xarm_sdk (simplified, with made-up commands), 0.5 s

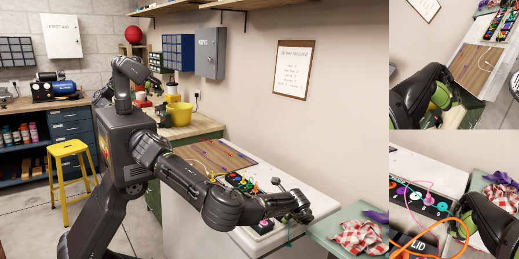R 495 -447 33, 0 37 -93, 100 -1 0, 11, tips 17 28 107, 18 66 108, 7 44 74, -10 41 66, -22 39 60. L 301 399 368, -1 0 -100, -87 50 0, 12, tips 18 -28 106, 18 -66 108, 7 -44 74, -10 -40 66, -22 -39 59. Base. Camera -212 -937 686, 47 81 -34, 86 -50 0
right.set_servo_cartesian([494.7, -446.8, 33.2, -179.9, -21.7, 89.7])
right.set_gripper_position(100)
right.move_thumb(17.3, 28.4, 106.6)
right.move_index(17.8, 65.8, 107.6)
right.move_middle(6.6, 43.7, 74.3)
right.move_ring(-9.6, 40.5, 65.7)
right.move_little(-21.5, 39.2, 59.6)
left.set_servo_cartesian([301.4, 398.7, 367.6, 179.7, -0.3, -119.9])
left.set_gripper_position(103)
left.move_thumb(17.5, -28.1, 106.3)
left.move_index(17.6, -65.8, 107.9)
left.move_middle(6.5, -43.6, 74.0)
left.move_ring(-9.7, -40.0, 65.8)
left.move_little(-21.6, -39.5, 59.1)
base.move(0.0, 0.0, 0.0)

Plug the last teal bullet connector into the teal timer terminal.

right.set_servo_cartesian([495.1, -442.3, 25.1, -179.9, -21.7, 89.6])
right.set_gripper_position(102)
right.move_thumb(17.3, 28.2, 106.6)
right.move_index(16.9, 66.0, 107.6)
right.move_middle(6.6, 43.7, 74.4)
right.move_ring(-9.7, 40.7, 65.7)
right.move_little(-21.6, 39.4, 59.0)
left.set_servo_cartesian([301.3, 398.4, 367.7, 179.8, -0.4, -119.9])
left.set_gripper_position(104)
left.move_thumb(18.0, -28.0, 106.6)
left.move_index(18.1, -65.7, 107.8)
left.move_middle(6.5, -44.0, 73.6)
left.move_ring(-9.8, -40.2, 65.1)
left.move_little(-21.3, -39.6, 58.3)
base.move(0.1, -0.1, 0.0)
